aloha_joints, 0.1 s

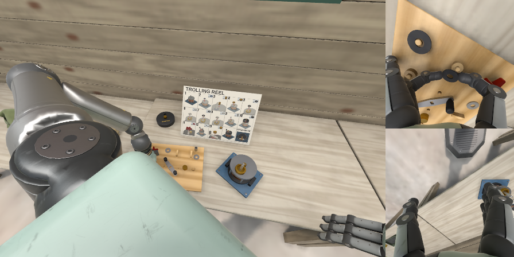R joints -26 140 33 143 -51 22 87, 350 -235 1182, 0 0 -100, 0 100 0, 126, tips 0 -75 145, 23 74 147, 0 74 147, -23 74 147. L joints 72 89 -127 119 -38 -23 -14, 229 443 853, 0 0 -100, 52 85 0, 26, tips 0 24 128, 23 -98 133, 0 -20 130, -23 -98 133. Torso joints 886. Base. Head 41 51. Camera 110 51 1607, 47 41 -78, 66 -75 0
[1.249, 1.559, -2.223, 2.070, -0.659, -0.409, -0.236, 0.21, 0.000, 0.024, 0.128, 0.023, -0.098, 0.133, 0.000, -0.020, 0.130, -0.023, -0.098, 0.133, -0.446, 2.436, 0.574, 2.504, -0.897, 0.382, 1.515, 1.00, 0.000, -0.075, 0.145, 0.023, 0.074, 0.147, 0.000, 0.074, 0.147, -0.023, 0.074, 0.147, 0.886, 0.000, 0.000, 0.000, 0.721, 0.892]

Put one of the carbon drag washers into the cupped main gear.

[1.254, 1.570, -2.215, 2.085, -0.673, -0.422, -0.232, 0.09, 0.000, 0.022, 0.127, 0.023, -0.093, 0.137, 0.000, -0.016, 0.128, -0.023, -0.093, 0.137, -0.446, 2.437, 0.575, 2.504, -0.897, 0.383, 1.515, 1.00, 0.000, -0.075, 0.145, 0.023, 0.074, 0.147, 0.000, 0.074, 0.147, -0.023, 0.074, 0.147, 0.886, 0.000, 0.000, 0.000, 0.720, 0.892]
